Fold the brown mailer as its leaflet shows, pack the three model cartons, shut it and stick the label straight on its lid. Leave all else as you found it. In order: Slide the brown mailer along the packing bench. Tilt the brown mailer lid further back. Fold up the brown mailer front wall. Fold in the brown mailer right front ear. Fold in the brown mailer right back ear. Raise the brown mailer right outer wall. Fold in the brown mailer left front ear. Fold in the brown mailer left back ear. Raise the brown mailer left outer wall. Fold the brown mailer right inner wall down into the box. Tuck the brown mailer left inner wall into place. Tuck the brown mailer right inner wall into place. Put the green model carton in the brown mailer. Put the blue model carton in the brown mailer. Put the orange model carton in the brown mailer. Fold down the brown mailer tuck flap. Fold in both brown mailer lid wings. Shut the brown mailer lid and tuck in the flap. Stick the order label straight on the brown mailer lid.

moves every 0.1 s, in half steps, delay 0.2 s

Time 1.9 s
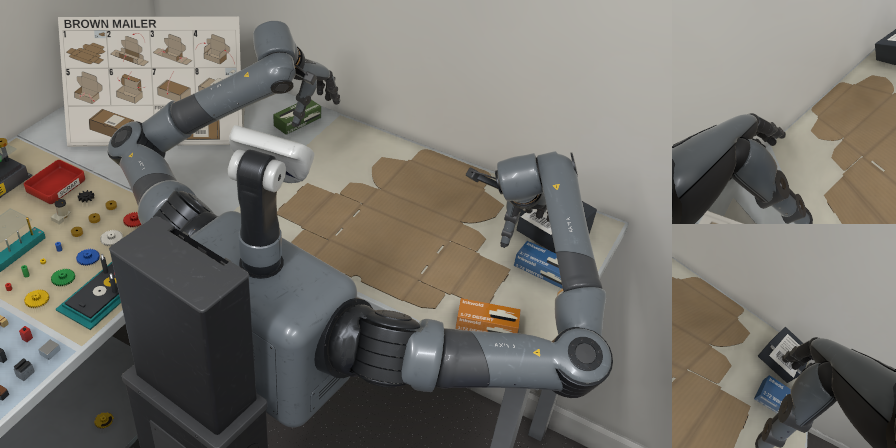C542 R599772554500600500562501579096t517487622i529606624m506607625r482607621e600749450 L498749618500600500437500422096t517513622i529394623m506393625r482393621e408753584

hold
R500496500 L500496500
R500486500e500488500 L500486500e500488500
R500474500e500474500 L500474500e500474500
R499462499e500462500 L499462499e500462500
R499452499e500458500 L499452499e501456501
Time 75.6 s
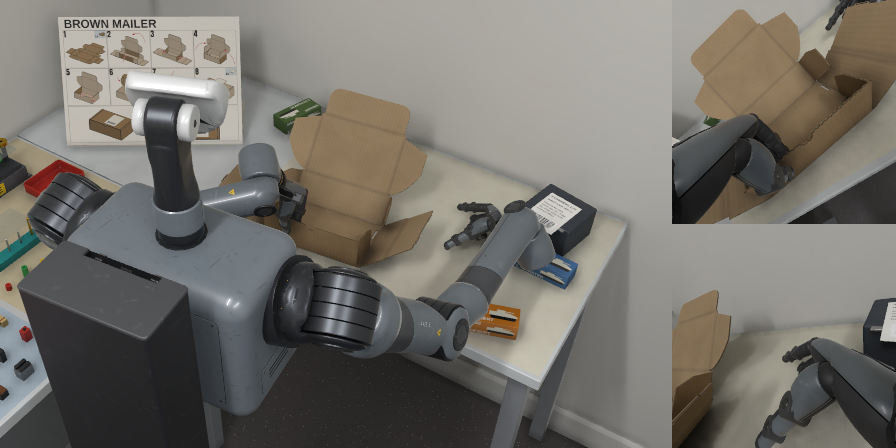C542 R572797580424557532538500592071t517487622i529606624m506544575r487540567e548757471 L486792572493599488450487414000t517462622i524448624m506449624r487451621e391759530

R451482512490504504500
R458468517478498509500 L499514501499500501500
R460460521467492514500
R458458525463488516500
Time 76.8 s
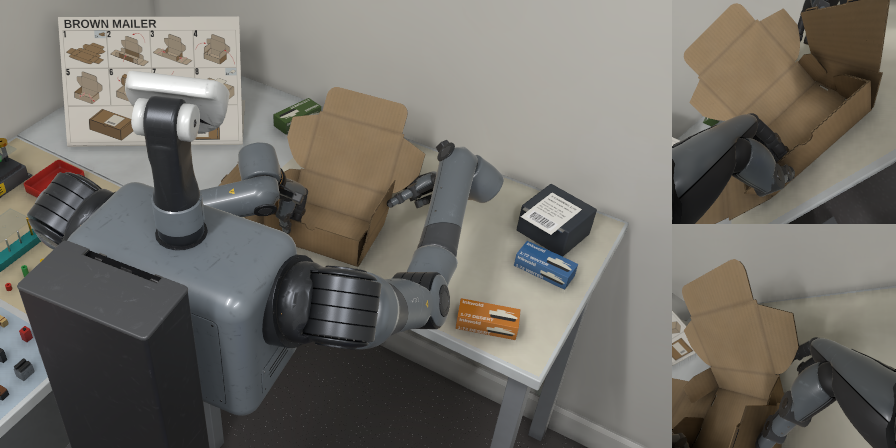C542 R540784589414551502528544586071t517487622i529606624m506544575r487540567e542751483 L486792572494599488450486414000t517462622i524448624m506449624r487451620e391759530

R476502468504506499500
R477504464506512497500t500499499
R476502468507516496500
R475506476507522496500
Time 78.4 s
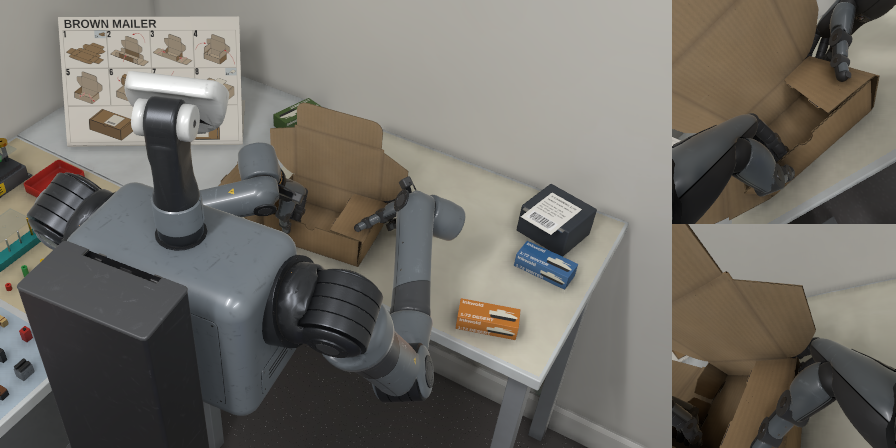C542 R526790578418554518538527589077t523479618i529601624m506544575r487540567e536769460 L486792572494599488450486414000t517462622i524448624m506449624r487451620e391759530

R504516499501498499500t489504501i499493502
Ri499493502 L500514500
Rt487505501i499492502
Rt486505501
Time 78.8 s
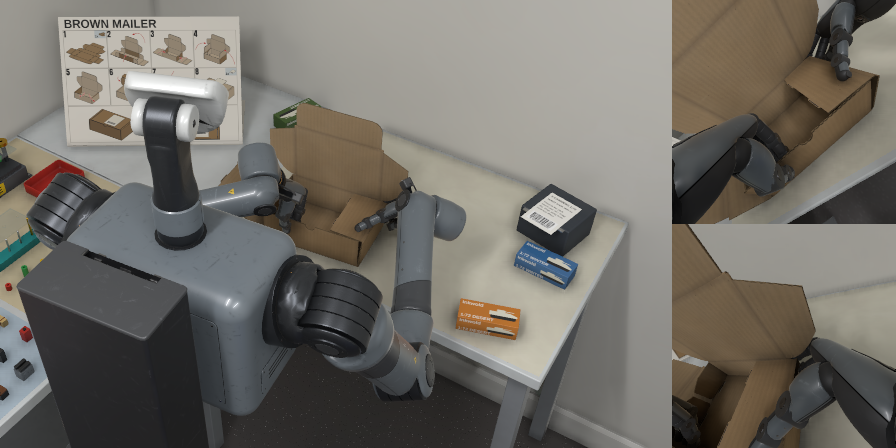C542 R527790578418554518537526589077t523478617i528599625m506544575r487540567e536769460 L486792572494599488450486414000t517462622i524448624m506449624r487451620e391759530

Rt485506501
Rt484506501i499493501
Rt483506501
Rt482506501i499494501
Rt482506500
Rt482507500
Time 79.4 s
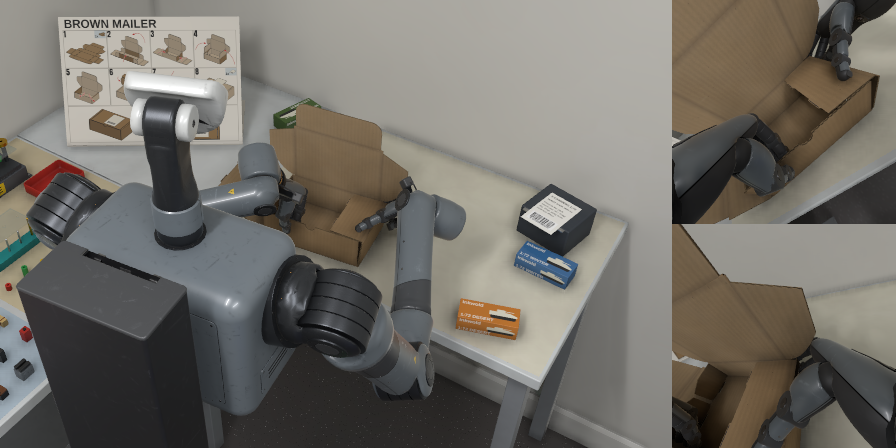C542 R527790578418554518538527588076t520478617i528597626m506544575r487540567e536769460 L486792572494599488450486414000t517462622i524448624m506449624r487451620e391759530

Rt481508500
Rt481507500 L500512500
L500506503
Rt482506500i499494501 L500502503t503484494i499509496m500503498r500502499
R504518496 Lt500497499i500502499m500501499r500501500
Lt500501500i500499500m500499500r500499500
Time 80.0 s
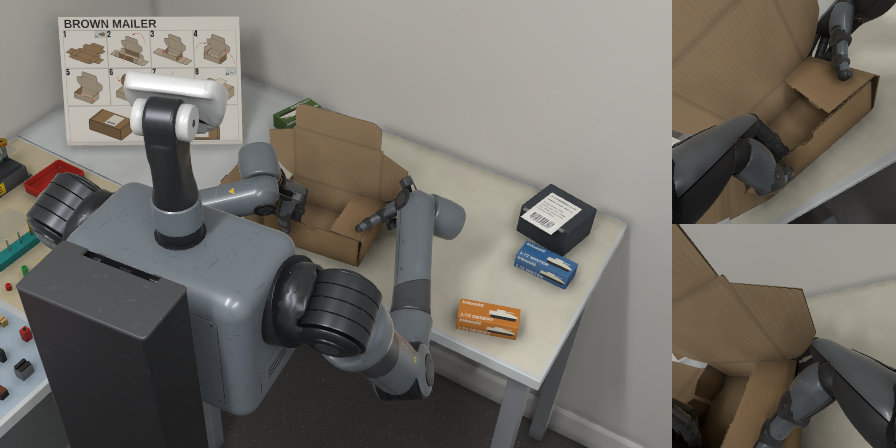C542 R527789578418554519538528588076t519478617i528597626m506544575r487540567e536769460 L486792572493599487450486414000t517462622i524448624m506449624r487451621e391759530

Ri499494501 Lt500501500i500499500m500499500r500499500
Lt500501500i500498500m500498500r500497500
Lt500502500i500497500m500497500r500497500
Ri499494501 Lt500507500i501491500m500489500r499493500
Rm500500501 Lt499513500i501487500m500486500r499488500
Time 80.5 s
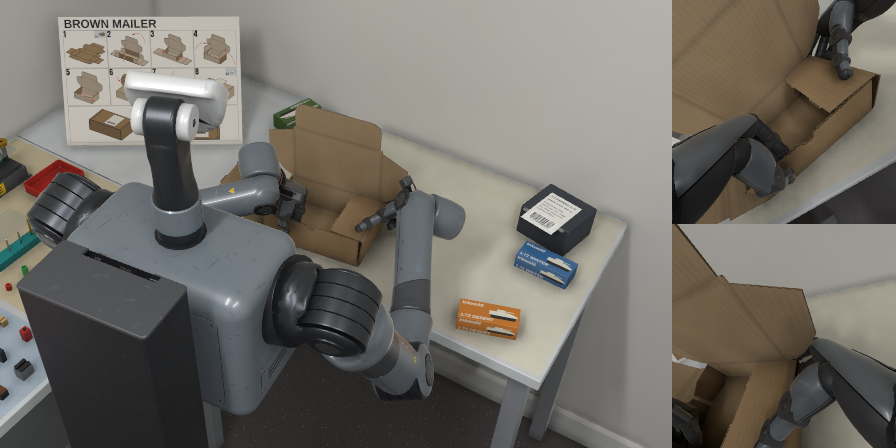C542 R526789579418554519538528588076t519478617i528596626m506544575r487540567e536769460 L485792572493599487450486414002t517465623i524446624m506447624r487449621e391759530

Ri499494501 Lt499513500r499491500
Lt500507501m500494501r499491500
Lt500499501r499493500
Lt500495500
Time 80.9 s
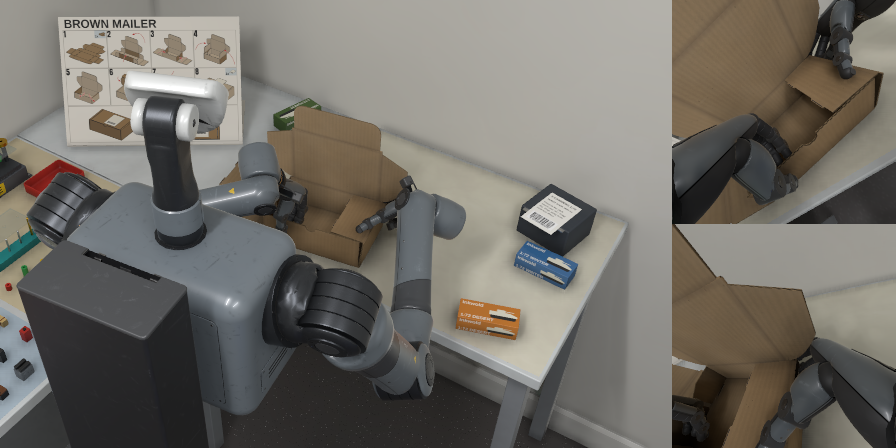C542 R526789578418554518538528588076t518477616i528595626m506543575r487540567e536769460 L485792572493599488450486414026t516477623i525434624m506434624r486439621e391759530

hold
hold
Rm500501501 L500486497504502499500e489494502
L495448488516506491500e472490499
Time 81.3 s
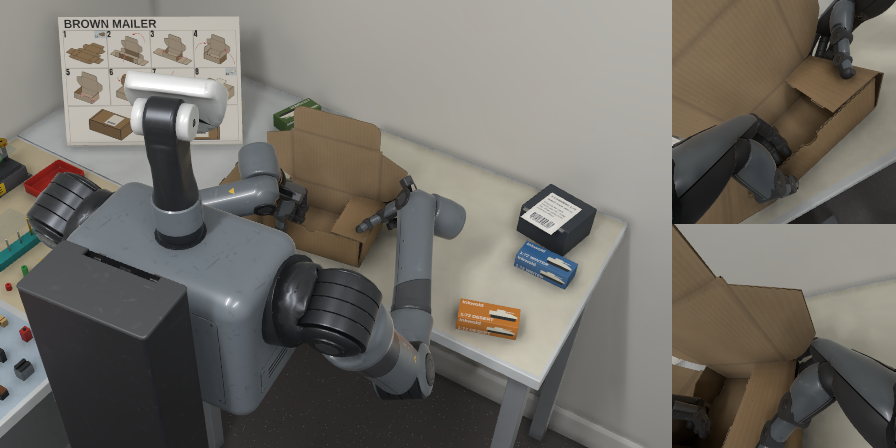C542 R526789578418554518537528588076t518477616i528595626m506543575r487540567e536769460 L485792572493599488450486414027t516475623i525432624m506432625r486432621e391759530

L483424491520514487500t500505501i500495501m500495500r500495500e452484495
L466436510512528486500t500511501i501489501m500489500r499490500e432472495
L451458532505542487500t500512500i501488500m500488500r499488500
L442470546500548489500
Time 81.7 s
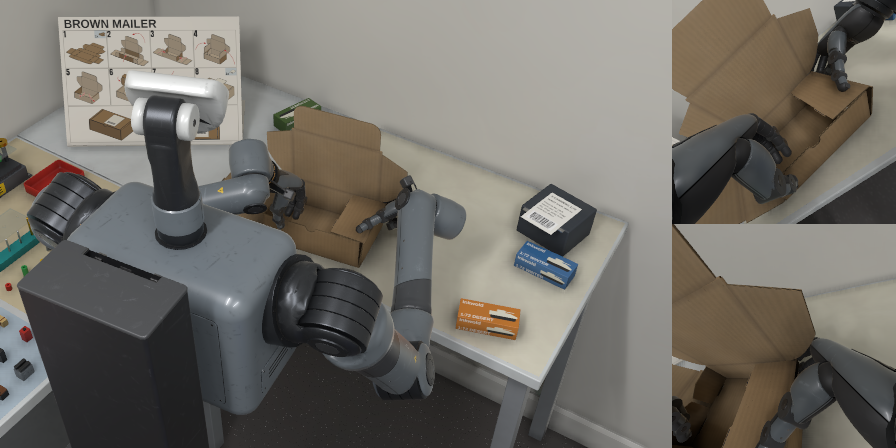C542 R526789578418554518537528588077t518477616i528595626m506544575r487540567e536769460 L484782571499600497445497416028t516475623i526431624m506431625r485431621e385757530

L440472550499550490500
L440472550497552491500
L439476551499552490500
Rm500499500 L436484551500550489500
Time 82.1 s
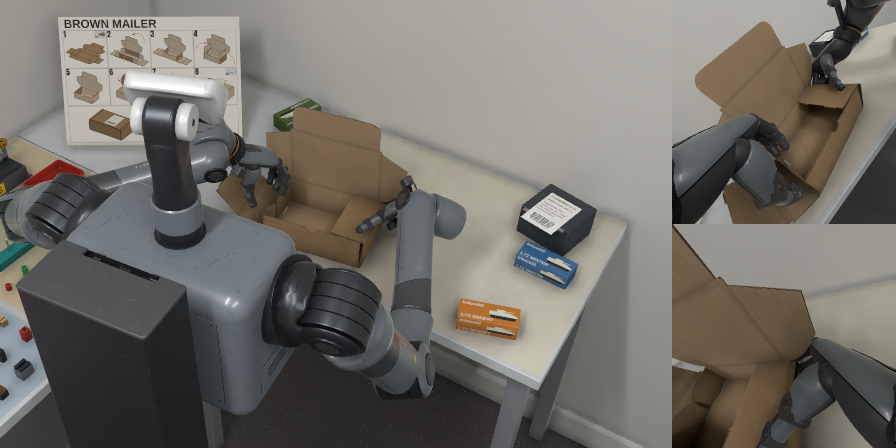C542 R526789578418554518537528588077t517476616i528594626m506544575r487540567e536768460 L472774579507600498421504439051t516487624i527420624m506419625r484419621e369746529

L436494551502550487500
L436506554503550483500e499498501
Ri500496501 L433516557506548480500
L431522555508548482500
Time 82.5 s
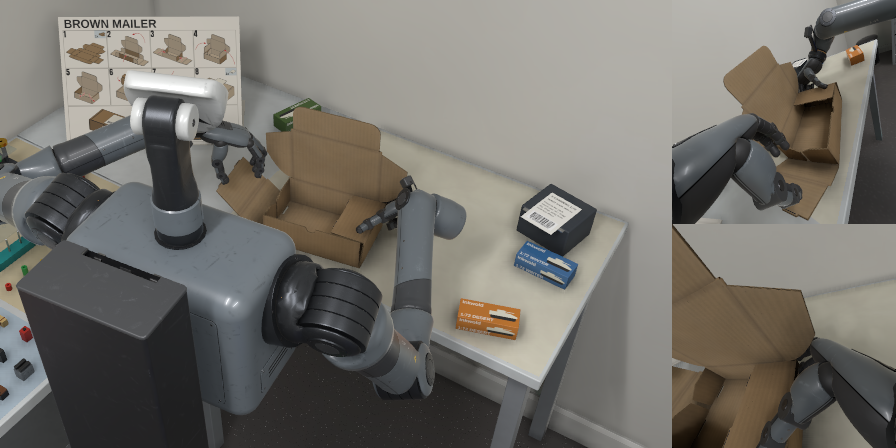C542 R526789578418554518537528588076t517476616i528594626m506544575r487540567e536768460 L458771590513599495405512473051t516487623i527419624m506419625r484419621e361736530

L434522556508548482500
Ri500497500 L440528553506548480500
Rm500501500 L453544544504542480500
Ri500498500 L476568530501532480500
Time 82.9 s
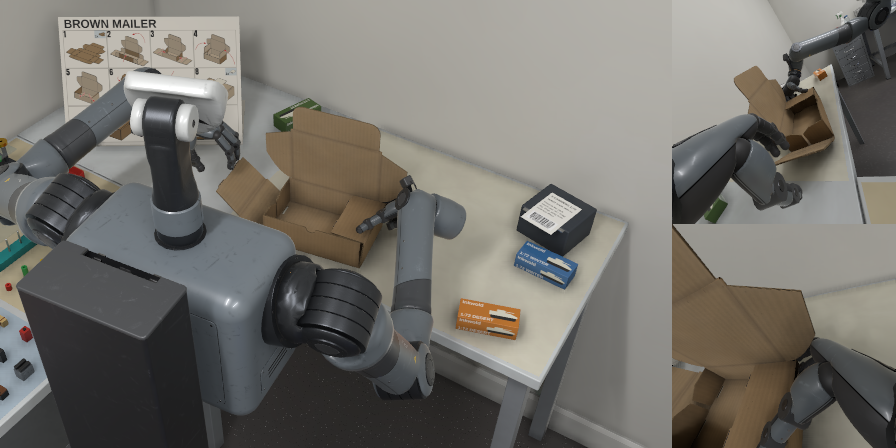C542 R526789578418554518537528588077t517476616i528595626m506543575r487540567e536769460 L444774602526596494404526508051t516487623i527419624m506419625r484419621e366739533

Ri500497501 L494574517498522483500
L501552507497512491500
Ri500497500 L501524501499506499500
R504518496i500498500
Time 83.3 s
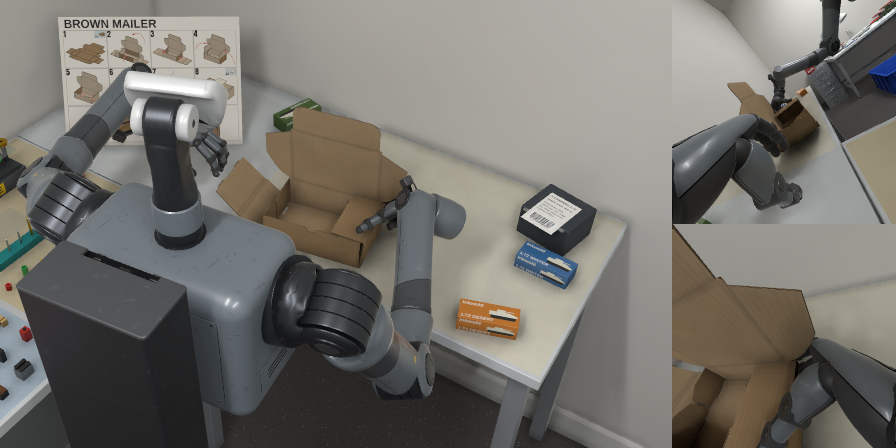C542 R526789578418554518537528588077t517476616i528595626m506544575r487540567e536769460 L438786608539591486414541531051t516487623i527419624m506419625r484419621e381741541

hold
Rm500499500
hold
hold
